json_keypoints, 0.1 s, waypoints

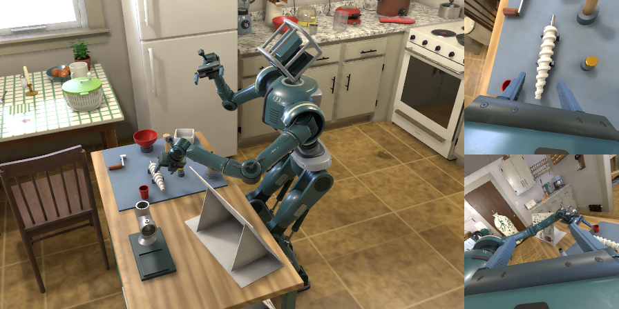R 386 -159 411, 24 97 -7, 93 -25 -28, 110. L 642 103 107, 37 -45 -81, -93 -14 -35, 63. Base. Camera 708 1770 1248, -18 -82 -54, -98 22 0
{"right": {"points": [357.3, -275.7, 418.9, 325.3, -143.4, 428.9, 445.9, -175.3, 392.3]}, "left": {"points": [597.2, 157.5, 204.5, 603.5, 97.2, 92.8, 680.7, 108.6, 122.2]}, "base": [0.0, 0.0, 0.000]}

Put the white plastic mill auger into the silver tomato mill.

{"left": {"points": [605.9, 151.8, 173.6, 612.2, 91.5, 61.9, 689.4, 103.0, 91.2]}, "base": [-0.5, 0.0, 0.000]}
